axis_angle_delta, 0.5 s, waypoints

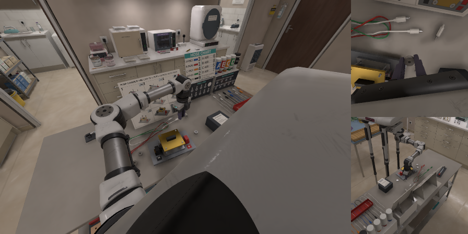R 591 -445 93, -1 1 -100, 13 -99 -1, 24. Base. Camera 230 -57 595, 53 -49 -69, -68 -73 0

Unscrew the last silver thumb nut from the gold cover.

position: 0.4 -0.8 -7.3; rotation: -0.01 -0.01 -1.00 30.4; gripper: 1.7
base: 0.0 0.0 0.0
